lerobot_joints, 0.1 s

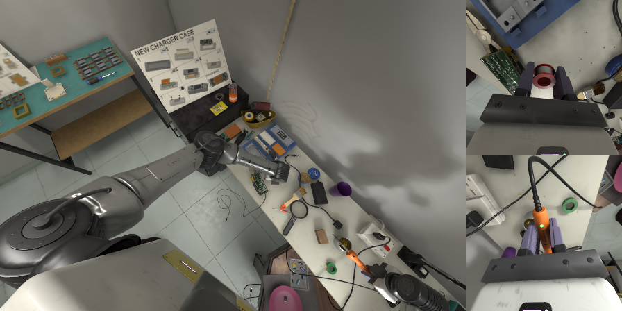R joints -16 42 13 102 43 -91 -73, 321 -520 143, 2 0 -100, -95 32 -2, 20. L joints 55 3 -101 64 51 -64 -77, 494 -35 61, 16 3 -99, 46 -89 5, 35. Torso joints 493. Base. Head 32 68. Camera 208 30 867, 32 20 -93, 53 -85 0
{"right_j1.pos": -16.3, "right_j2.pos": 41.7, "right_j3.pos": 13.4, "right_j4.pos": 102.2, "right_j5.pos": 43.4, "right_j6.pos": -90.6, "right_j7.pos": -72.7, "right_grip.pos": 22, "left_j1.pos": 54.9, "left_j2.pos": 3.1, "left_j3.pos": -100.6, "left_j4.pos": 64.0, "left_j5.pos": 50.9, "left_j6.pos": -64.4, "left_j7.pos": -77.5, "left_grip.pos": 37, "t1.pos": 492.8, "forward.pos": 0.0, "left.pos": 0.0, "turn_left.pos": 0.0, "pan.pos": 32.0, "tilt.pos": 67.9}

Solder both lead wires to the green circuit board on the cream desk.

{"right_j1.pos": -18.6, "right_j2.pos": 43.1, "right_j3.pos": 17.8, "right_j4.pos": 97.0, "right_j5.pos": 44.7, "right_j6.pos": -85.7, "right_j7.pos": -77.0, "right_grip.pos": 0, "left_j1.pos": 53.5, "left_j2.pos": 0.8, "left_j3.pos": -97.2, "left_j4.pos": 55.2, "left_j5.pos": 58.9, "left_j6.pos": -63.9, "left_j7.pos": -83.5, "left_grip.pos": 0, "t1.pos": 493.6, "forward.pos": 0.0, "left.pos": -0.1, "turn_left.pos": 0.0, "pan.pos": 31.9, "tilt.pos": 67.9}
